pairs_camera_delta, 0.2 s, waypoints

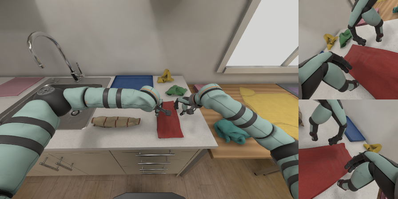R 158 60 531, -7 74 67, -40 -64 66, 30, tips 13 18 104, 18 61 105, 3 61 105. L 49 66 524, 8 73 67, -33 66 -68, 30, tips 12 -18 104, 18 -61 105, 3 -61 105. Base. Head 0 35. Camera 1365, 0 -73 -68

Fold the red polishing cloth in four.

R: position x=-10 y=+8 z=+8 rotation rx=+0.4 ry=-0.1 rz=-0.7 grip=+1 thumb thumb_x=+0 thumb_y=+0 thumb_z=+0 index index_x=+0 index_y=+0 index_z=+0 middle middle_x=+0 middle_y=+0 middle_z=+0 | L: position x=+5 y=+7 z=+10 rotation rx=+0.4 ry=-1.1 rz=-0.3 grip=+1 thumb thumb_x=+0 thumb_y=+0 thumb_z=+0 index index_x=+0 index_y=+0 index_z=+0 middle middle_x=+0 middle_y=+0 middle_z=+0
